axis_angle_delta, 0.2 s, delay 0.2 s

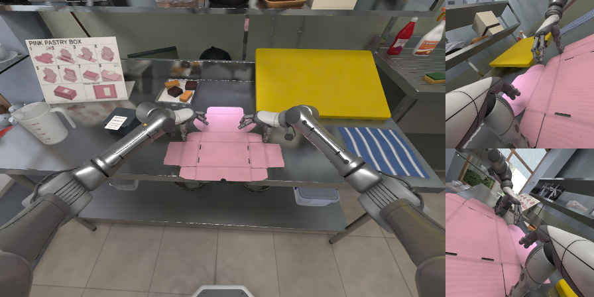R 737 -130 884, 17 29 -94, 47 81 34, 104, tips 9 -10 133, 26 112 135, 6 113 135, -11 43 71. L 760 123 879, 18 -19 -96, -67 70 -26, 104, tips 9 10 133, 26 -112 135, 6 -113 135, -11 -43 71. Base. Head 0 49. Camera 135 0 1477, 66 0 -75, 0 -100 0

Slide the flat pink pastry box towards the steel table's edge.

right position: -5.9 0.6 -0.2; rotation: -0.19 0.13 0.97 11.6; thumb: 0.0 0.0 0.0; middle: 0.0 0.0 0.0; ring: 0.0 0.0 0.1
left position: -4.7 -0.4 -0.4; rotation: 0.41 0.37 -0.83 6.2; thumb: 0.0 0.0 0.0; middle: 0.0 0.0 0.0; ring: 0.0 -0.1 0.0
base: 0.0 0.0 0.0
head: 0.2 0.0
